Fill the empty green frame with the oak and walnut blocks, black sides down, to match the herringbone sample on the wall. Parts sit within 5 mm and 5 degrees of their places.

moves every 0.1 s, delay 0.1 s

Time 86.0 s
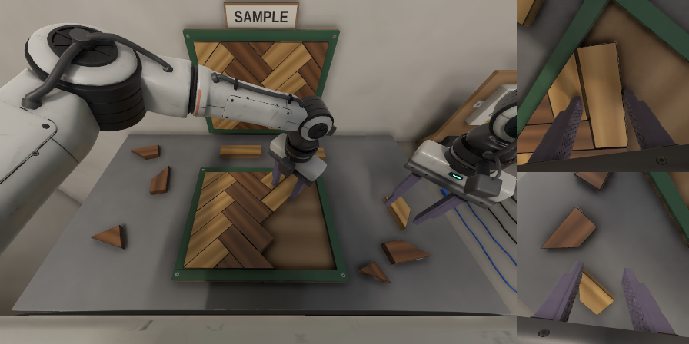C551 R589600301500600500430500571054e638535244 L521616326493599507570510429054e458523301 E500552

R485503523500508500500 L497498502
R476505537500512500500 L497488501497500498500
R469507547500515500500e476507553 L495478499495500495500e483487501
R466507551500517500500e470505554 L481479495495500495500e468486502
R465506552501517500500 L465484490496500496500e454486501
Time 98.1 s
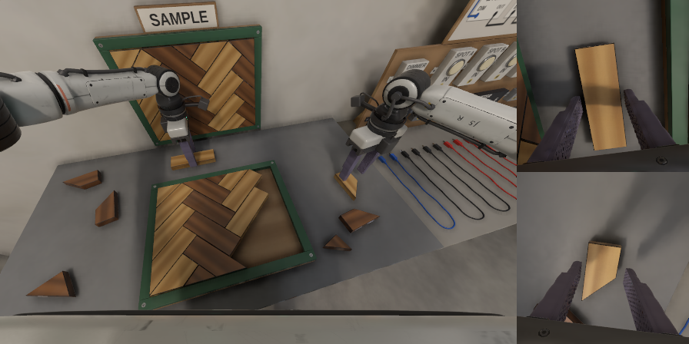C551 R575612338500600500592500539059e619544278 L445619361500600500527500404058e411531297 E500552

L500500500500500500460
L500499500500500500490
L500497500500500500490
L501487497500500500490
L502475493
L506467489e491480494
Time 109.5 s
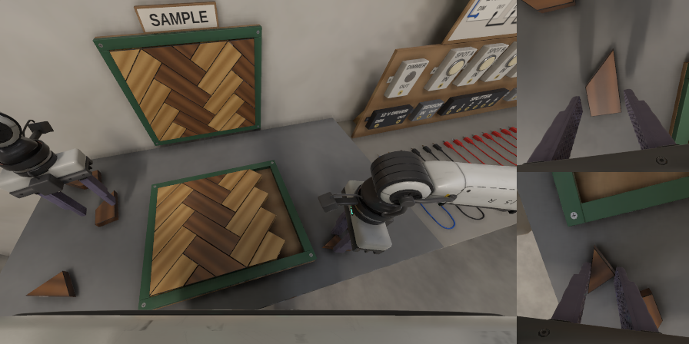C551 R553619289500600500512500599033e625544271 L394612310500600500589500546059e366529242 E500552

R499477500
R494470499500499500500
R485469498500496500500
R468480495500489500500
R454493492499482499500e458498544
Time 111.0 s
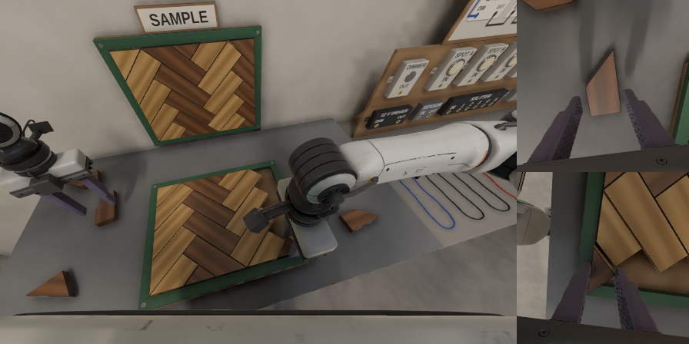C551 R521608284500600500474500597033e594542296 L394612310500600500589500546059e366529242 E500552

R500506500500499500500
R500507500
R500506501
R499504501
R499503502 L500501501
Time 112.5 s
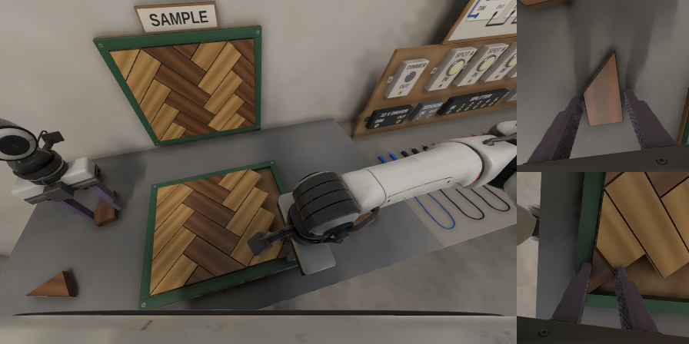C551 R520615284497600509473490596033e595546295 L394619310500600500589500546059e366530243 E500552

R500500500500500500510 L501500500500500500460
R500500500500500500507 L500500500500500500460
L500500500500500500460
L500500500500500500460
R500498500499500500500 L500498501500500500490
R502487500496500499500 L500486500500500500490
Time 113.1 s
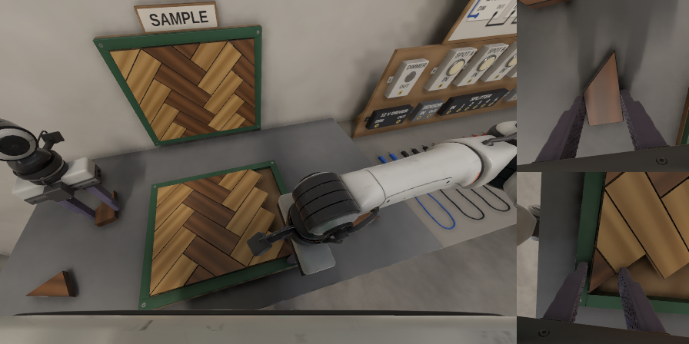C551 R520615284497600509473490596043e595546295 L394619310500600500589500546048e366530243 E500552

R507477500494500498500 L502473500500500500490
R522478503494500498500 L512467499
R539485509495500498500 L522468498500503501500
R551491513 L530480497500515501500
R556494514 L536493496499529500500
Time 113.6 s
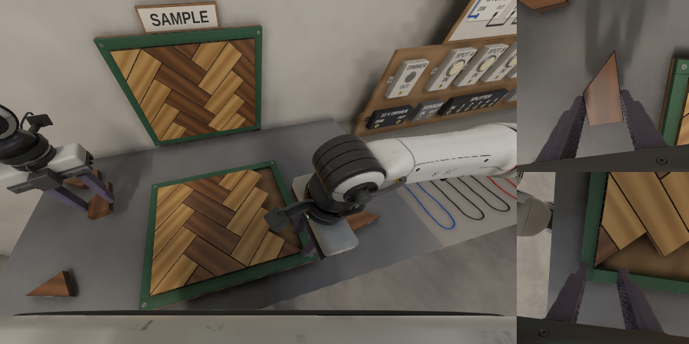C551 R530606286500600501473499596040e605541291 L399606310500600501590500544048e366529242 E500552

R558494515 L547499495499536499500
R558494516 L558501493500537499500e512488532
R558495515 L563501493500537500500e516486539
R558495515 L564500493500538500500e522486544
R558494516 L564500493500538499500e527487545
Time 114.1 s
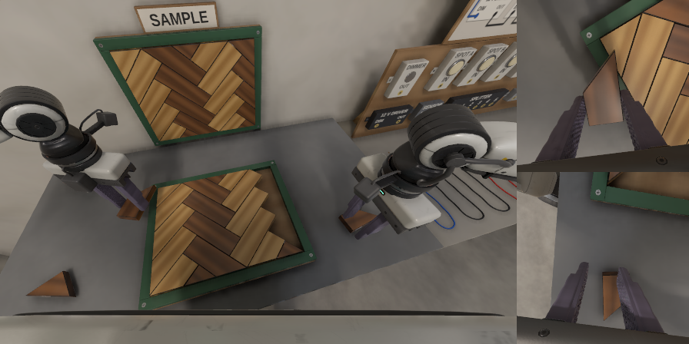C551 R564603295500600500473500596040e633536258 L430604306499600500597501474048e374522263 E500552

R555494515 L564500493500537499500e533489546
R544496512 L565500493500537499500e540491547
R531497508 L564501493499538499500e545493545
R516498504 L564501493499538499500e551495542
R504500501500500500500 L564500494500537499500e554498537
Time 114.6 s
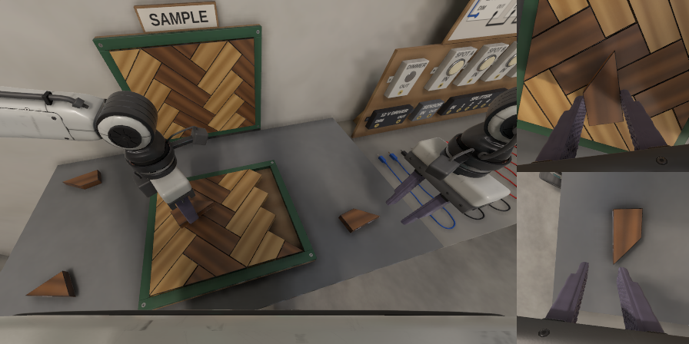C551 R587600301500600500473500596040e638534245 L462604302499600500561501421048e392517284 E500552

L564500494500537499500e557501532
R500500500 L562500494500537498500e557504525
L549501495500538498500e544504516
L538501496500537499500e534503510
L543504496500531499500
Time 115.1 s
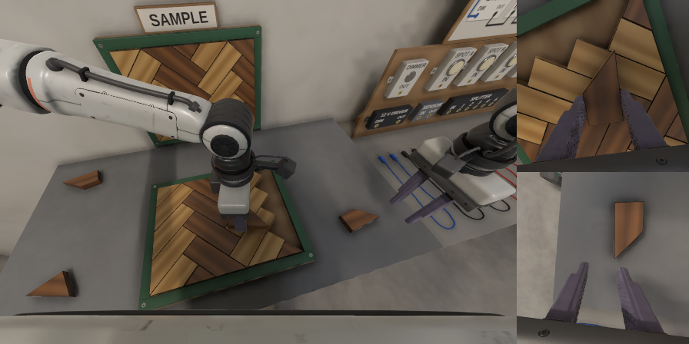C551 R589600301500600500473500596040e638534245 L494605299499600500493499400048e422517300 E500552

L554506495501523499500
L549507495501517499500
L535507497501513499500
L517504499
L505501500500501499500
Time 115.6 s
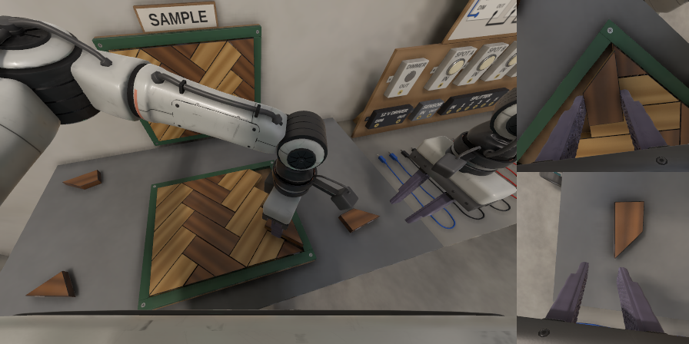C551 R588600301500600500473500596040e638534245 L518608296500600500451500413048e445522303 E500552

hold
L500500501500500500500
hold
hold
L499503500
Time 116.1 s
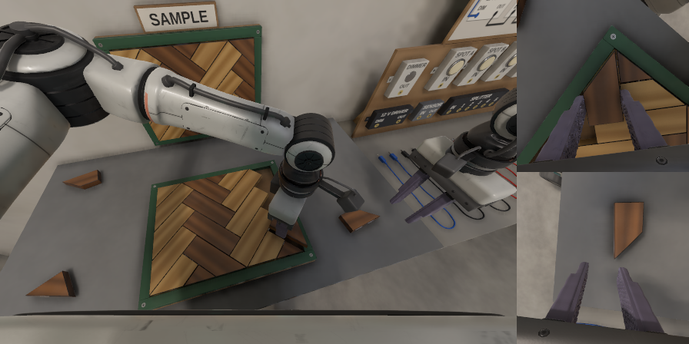C551 R589600301500600500473500596040e638534245 L519608296500600500450500413048e446523303 E500552

L500506500
L500507500
L500506500
L498505500
L497503500
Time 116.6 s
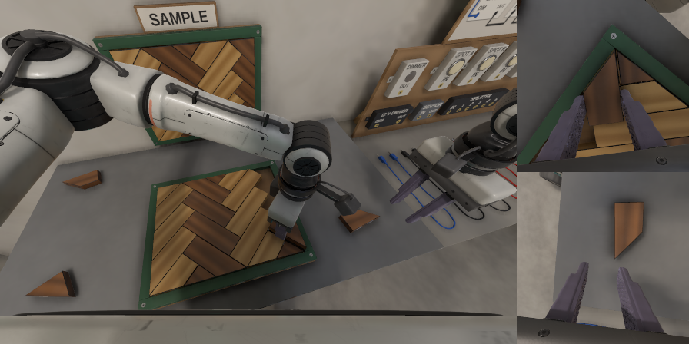C551 R589600301500600500473500596040e638534245 L519611296500600500450500413048e446525303 E500552

L498504500e500499500
L499506500499500501500e503501500
L500506501496500503500e505504500
L500506501495500503500
L500504500495500503500
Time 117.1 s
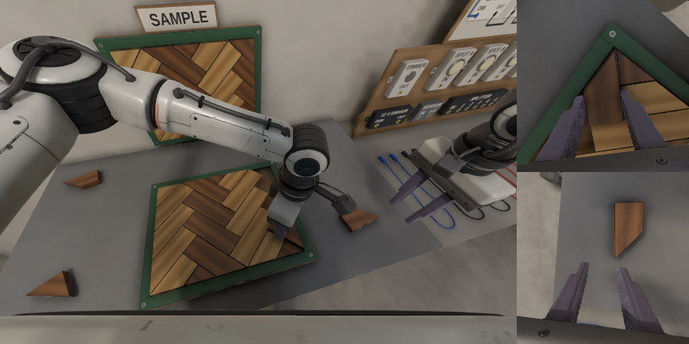C551 R589600301500600500473500596040e638534245 L519614296498600496450495413048e447525303 E500552

L500502500496500502500
L500501500
hold
hold
L500500500500500500510
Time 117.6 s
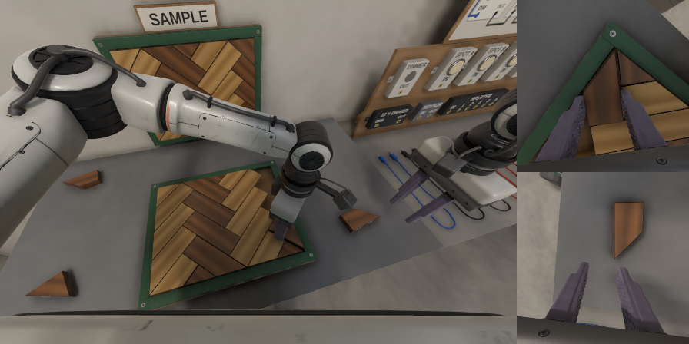C551 R589600301500600500473500596040e638534245 L519615296496600492450491414048e449528303 E500552

L500500500500500500506
hold
hold
hold
hold
R495504501500499500519 L500500499
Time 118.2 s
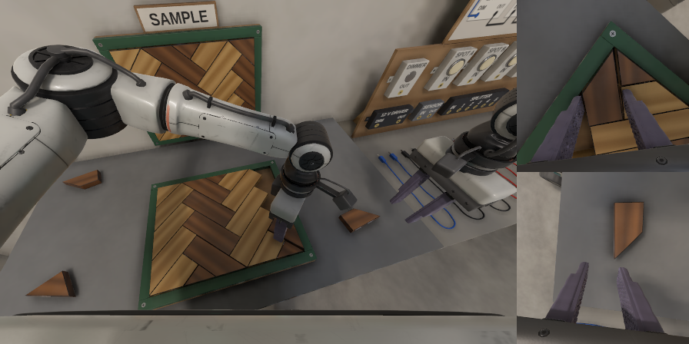C551 R589600301500600500473500596040e638534245 L519615296496600492450491414054e449528303 E500552

R485509503500496500500 L499500497
R473516505500493500500 L497493498501500499500
R463522507500490500500e488506534 L496480501505500498500
R463522507500490500500e486507534 L486477506506498497505
R471517506500493500500e487506528 L469485510505494497500
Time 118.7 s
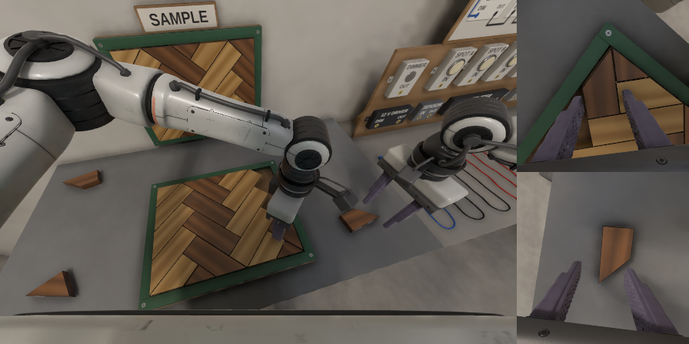C551 R575608304500600500462500592059e635536255 L517610296498600497450496413054e447525303 E500552

R481511503500496500500 L454494514503490498500
R492504501501498500500 L444498516501488500500
L439500516500488501500e441494486
L438501516499488501500e442495481
L438500517499488501500
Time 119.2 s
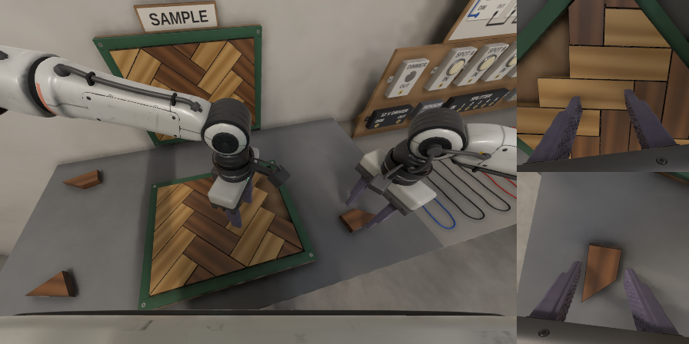C551 R569612305500600500457500590059e631538263 L485607305501600500471500404059e413519297 E500552

L438500517500488501500
L438501517500488501500
R500500500 L438501517500488501500e456501467
L437501517500488501500
L438500517500488501500
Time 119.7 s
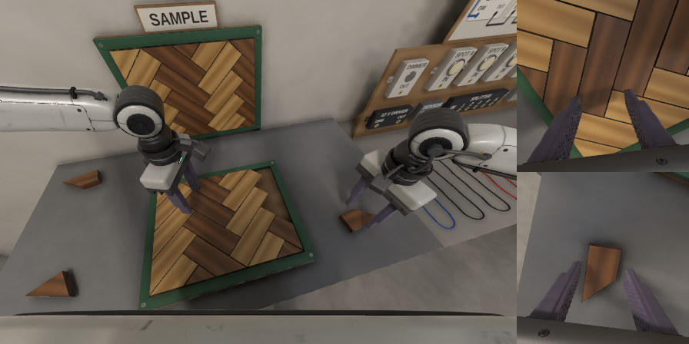C551 R569612305500600500457500590059e631538263 L451607314501600500494500400059e387521279 E500552

L438501517500488501500
L438501517500488501500
L438501516500487501500e483503475
L438500517500487501500
L439500517500488501500
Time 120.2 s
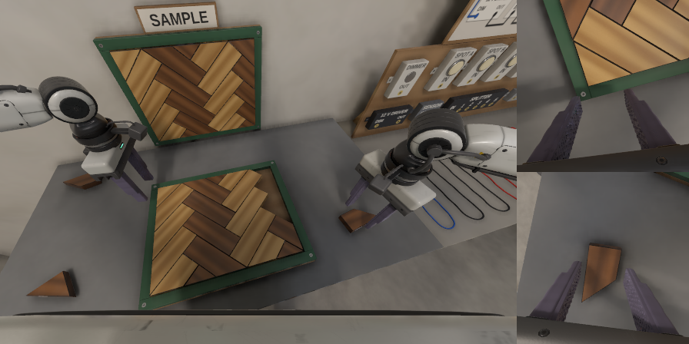C551 R569612305500600500457500590059e631538263 L420608323501600500515500401059e376524266 E500552

L439501517500488500500
L439501517500486501500
L440501517501484501500e499500498
L441503517501485501500
L440505517501489501500
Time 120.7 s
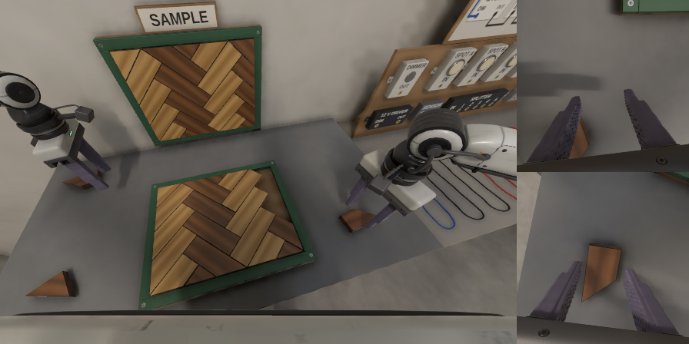C551 R569612305500600500457500590059e631538263 L383608333501600500543500410059e372526260 E500552

L447508515500493501500
L460509512500495501500
L475507508
L490503504501499501500
hold
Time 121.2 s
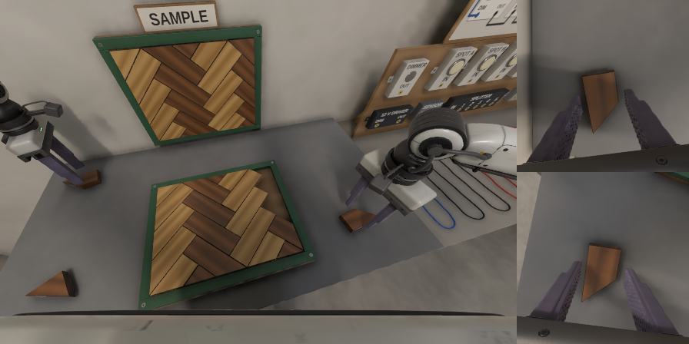C551 R569612305500600500457500590059e631538263 L364612338501600500551499414059e375529265 E500552

hold
hold
R501506500
R502511500500501500500
R501513500
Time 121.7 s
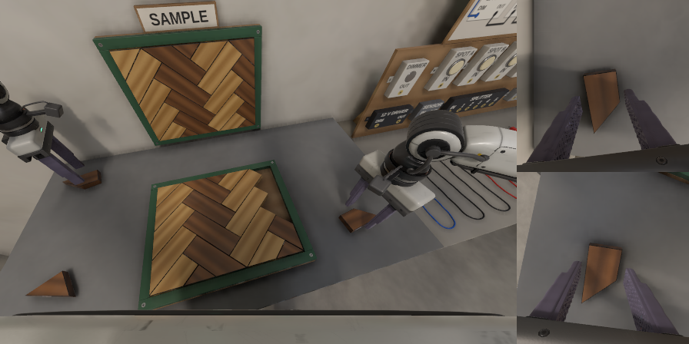C551 R569613305500600500457500590059e631538263 L364612338500600500551500414059e375529265 E500552

R500513500
R500510500
R500506500500500500460
R500503500500500500460
R500501500500500500460
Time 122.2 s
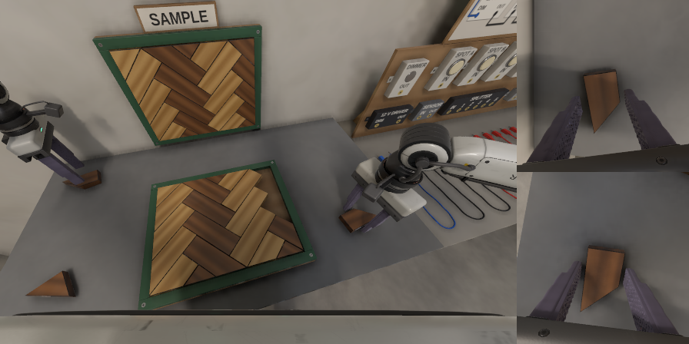C551 R569619305500600500458500591059e631540263 L364612338500600500551500414059e375529265 E500552

R500500500500500500460
R500498500500500500490
R500488500500500500490
R499476501500500500490
R492469502
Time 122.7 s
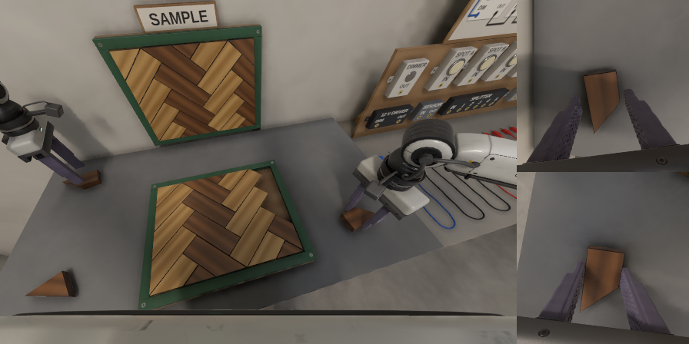C551 R569615305500600500458500591048e631540263 L364612338500600500551500414059e375529265 E500552

R484469502500502500500
R471479504500513500500
R460491506500525500500
R451498508500530500500e468500541
R445501509500530500500
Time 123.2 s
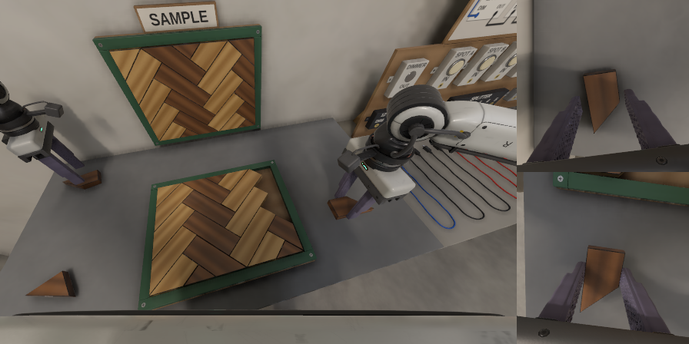C551 R555604307501600500482500598048e624537273 L364612338500600500551500414059e375529265 E500552

R446502508500532500500
R449503507501534501500
R449505508501529501500
R449507508501522501500
R458507506501516501500
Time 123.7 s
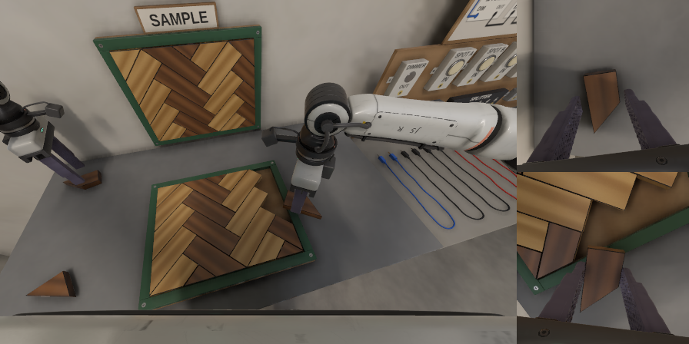C551 R523607312501600499541500591048e595541296 L364612338500600500551500414059e375529265 E500552

R471506504501511501500
R486504502
R496502501
R500500501500500500500
hold
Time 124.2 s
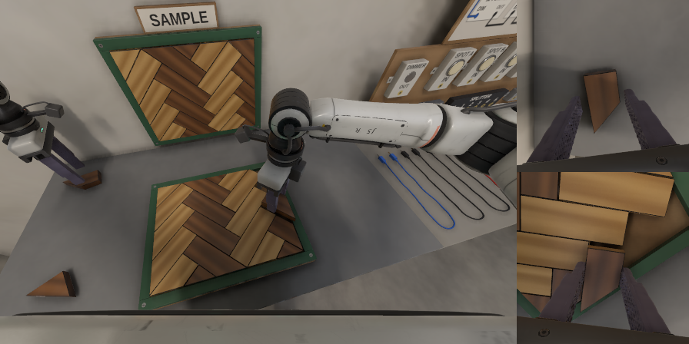C551 R515609313500600500550500587048e588542299 L364612338500600500551500414059e375529265 E500552

R500499500
R500500500
R500503501
R500506501500501500500
R500507501
R500506500
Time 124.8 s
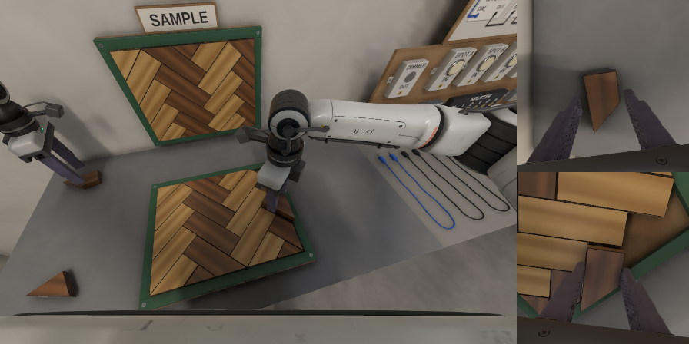C551 R515610313500600500550500586048e588543299 L364612338500600500551500414059e375529265 E500552

R499504499
R498503499 L500501500
R498504500 L500505500
R499506500499500501500 L501510501
R500507500496500502500 L501513501
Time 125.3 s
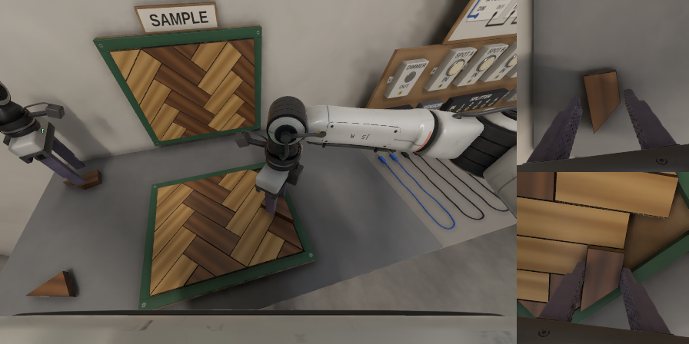C551 R514612313500600500550500586048e587544299 L364613338500600500551500414059e375530265 E500552

R501506501495500503500 L501513501
R501503501496500503500 L500510500
R500502500496500502500 L500506500
L500503500
hold
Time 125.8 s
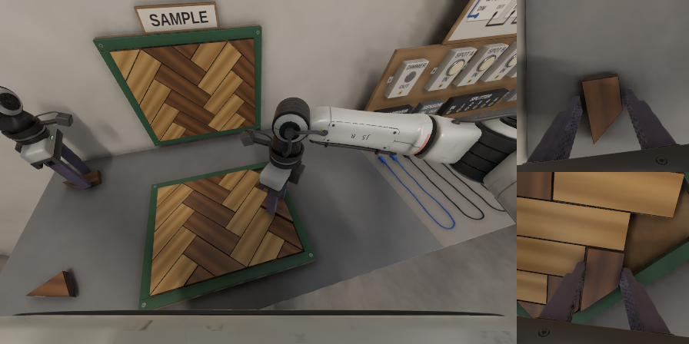C551 R514615314496600492550509586048e589546298 L365619338500600500551500414059e376532267 E500552

R500500500
hold
R500500500500500501510 L500500500500500500460
R500500500500500501506 L500500500500500500460
L500500500500500500460
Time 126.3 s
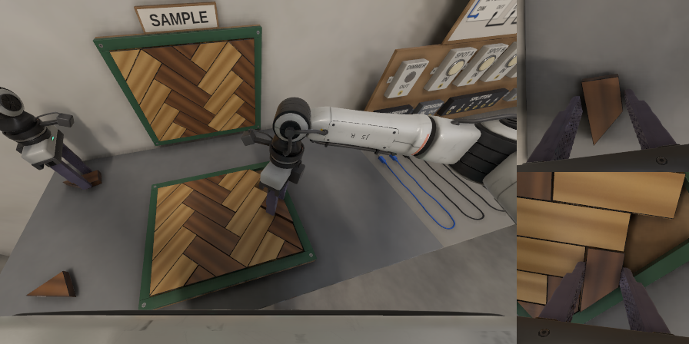C551 R514615314495600492550509586048e589547298 L365619338500600500551500414059e376532266 E500552

hold
L500500500500500500460
L500500500500500500490
L500498500500500500490
R499500498 L500487500500500500490
R498498496500500499500 L501475500
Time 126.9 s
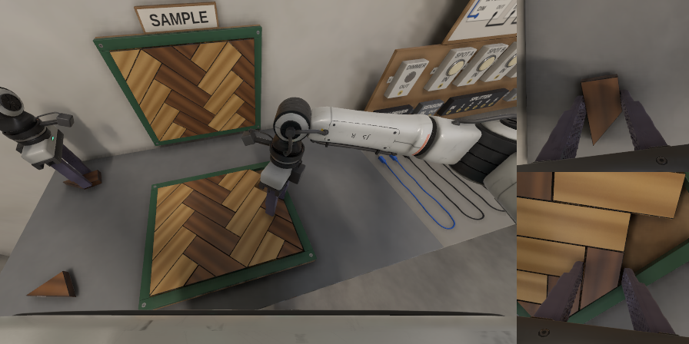C551 R514615313495600492550509586054e589547298 L365618338500600500551500414048e375531266 E500552

R501487497503500498500 L509468499e498484495
R508476500506500497500e505481501 L518468499499498500500e499485495
R526477498505500497500 L527478498499490500500e499490496
R544485494503500498500 L534491498500482500500
R556491492502500499500 L545498497500477500500
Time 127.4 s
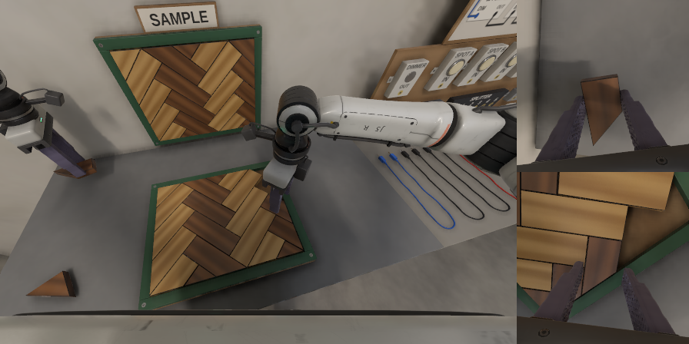C551 R522606312499600499551501586054e598540295 L374604338500600500560500420048e374525263 E500552

R561493491 L556499497500475500500
R563495490 L561500497500475499500
R564496489 L560500497499475499500e509494514
R563495489 L560501497499475499500e512491517
R563494490 L561501497500475499500e514492519
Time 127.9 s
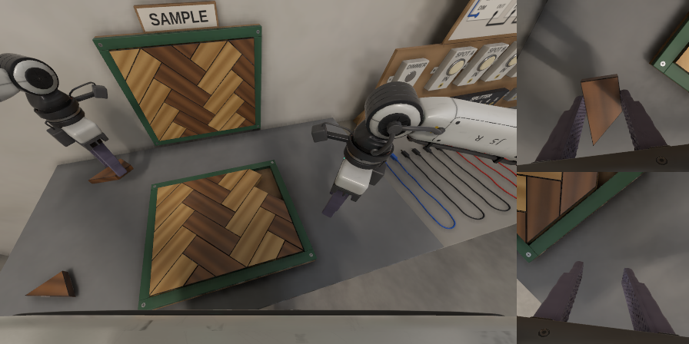C551 R552603307499600501551500586054e621538277 L401604336499600500587501451048e376523267 E500552

R562494490 L561501496500475499500e517495522
R560495490 L561500497500475499500e521495525
R548496492 L560500497500475499500e524492525
R534497495 L560500497500475499500
R518499498 L560500497500474499500
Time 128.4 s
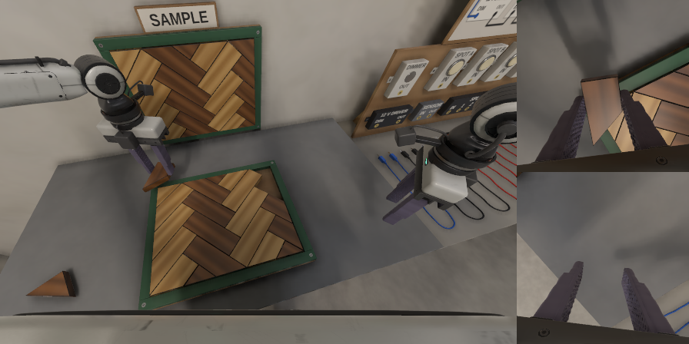C551 R586600302499600500550500586054e638534246 L438604334499600500600501501048e390518282 E500552

R506500499 L560501497500474500500
L560501497500475500500e539496526
L560500497500475499500e541494523
L560500496500475499500e543495520
L559500497501475499500e545498518
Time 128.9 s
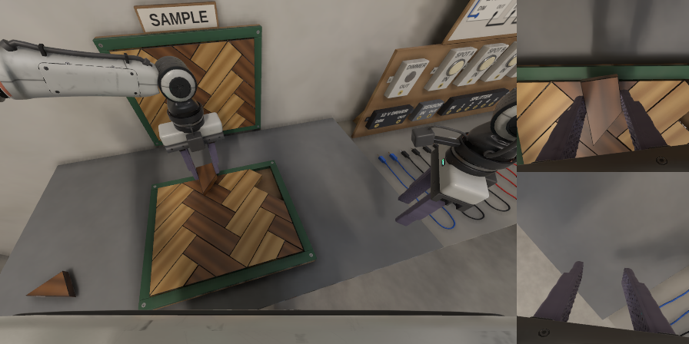C551 R589600301500600500550500586054e638534245 L471605333499600499588501547048e413516296 E500552

L549501497501474499500e539499513
L540502498500473499500e534499509
L544504498500478499500
L552506497500484500500
L545507497501489500500
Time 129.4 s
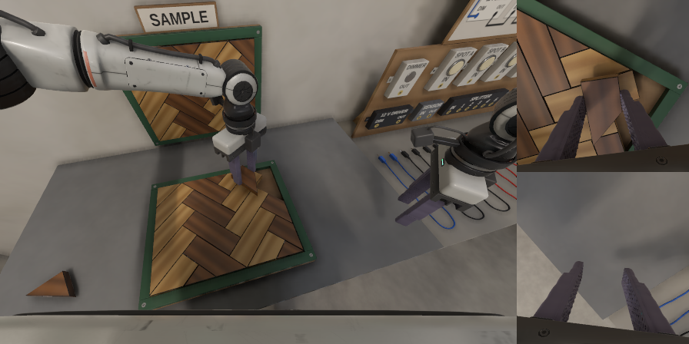C551 R589600301500600500551500586054e638534245 L496606331500600499561501579048e431516301 E500552

L531506498501492499500
L515503500
L504501500500499499500
hold
L500500500
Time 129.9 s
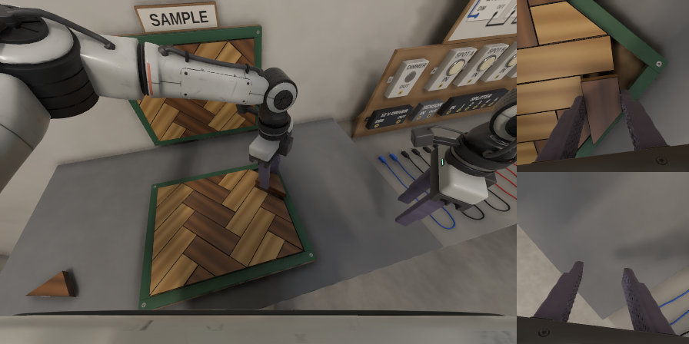C551 R589600301500600500551500586054e638534245 L510608330500600500550500587048e444519303 E500552

hold
L500503500
L500506500
L499507500
L499506500
L498504500
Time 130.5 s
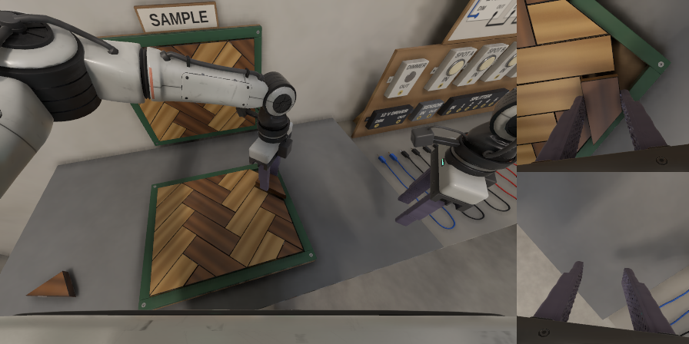C551 R589600301500600500551500586054e638534245 L510611330500600500550500587048e443521303 E500552

L498503499
L498505499500500501500
L499506500499500501500
L500506501497500502500
L501505501495500503500
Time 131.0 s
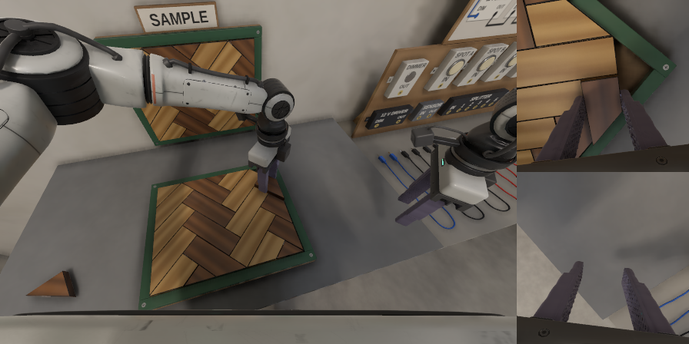C551 R589600301500600500551500586054e638534245 L509613330499600499550501587048e444522303 E500552

L501504501496500503500
L501503500497500502500
hold
hold
hold
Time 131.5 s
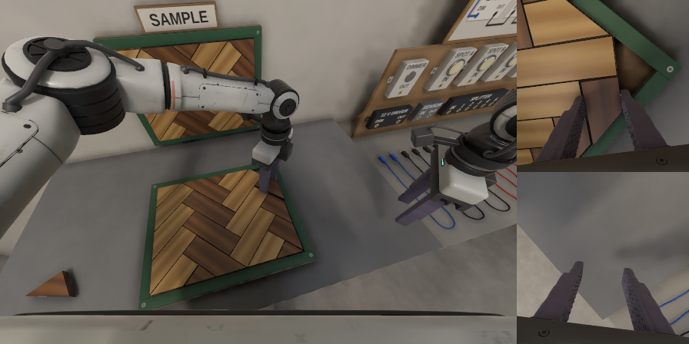C551 R589600301500600500551500586054e638534245 L510615330495600492550509586048e449526303 E500552

L500500500499500500510
L500500500499500500506
hold
hold
hold
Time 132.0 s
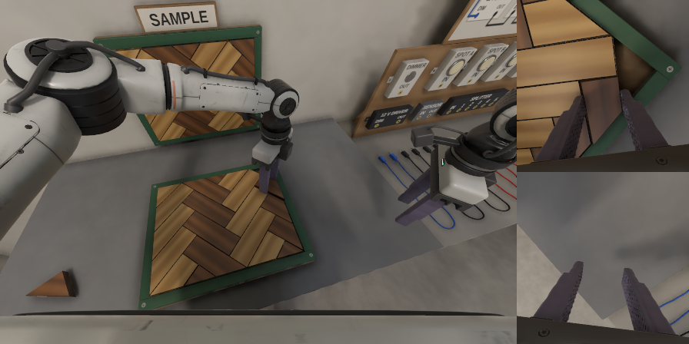C551 R589600301500600500551500586054e638534245 L510615330495600492550510586058e449526303 E500552

hold
L499500499e500494499
L498500497e499496500
L498493497502500499500e492493500
L497482499504500498500e485483498
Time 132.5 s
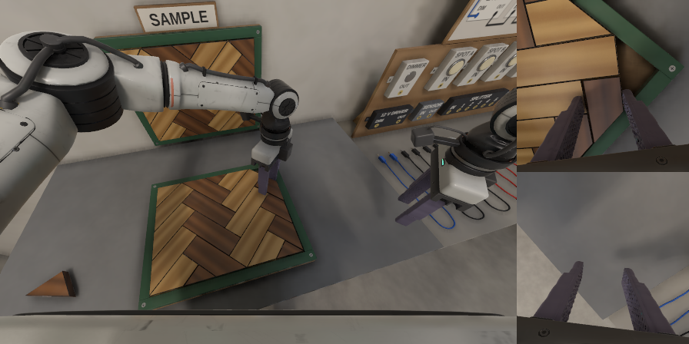C551 R589600301500600500551500586054e638534244 L509614329496600493550508586054e447524303 E500552

L489478496505499497505
L474484487505497497500
L460492479503495498500
L451497474501493499500
L447500473499493500500e449488485
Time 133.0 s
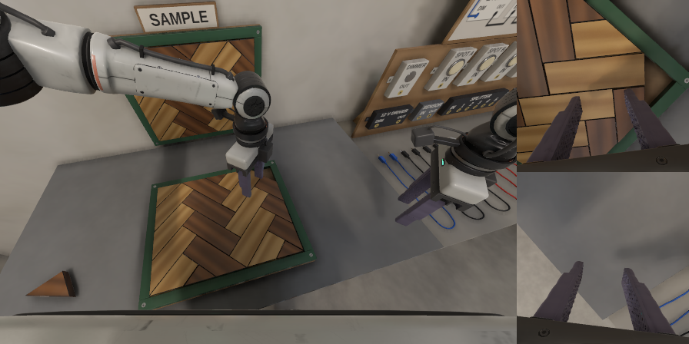C551 R589600301500600500551500586054e638534244 L496607323500600501545499589059e431515301 E500552

L447501472499494501500
L446501471499494501500
L446501471499493501500
L446501472499493501500e451498468
L446501472499494501500e451499462
